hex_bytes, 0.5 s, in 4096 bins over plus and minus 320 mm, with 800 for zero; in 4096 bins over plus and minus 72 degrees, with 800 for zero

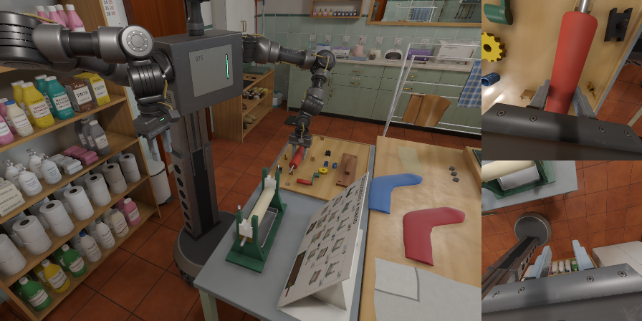R -237 383 632, 0 100 -1, -41 -1 -91, 42. L 286 729 1135, 0 100 0, -89 0 45, 43. Base. Camera 1614, -1 55 83, 100 3 0

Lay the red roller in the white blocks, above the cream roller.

8008008008008008009F58CF7EB4E38038067BEB2C800800800
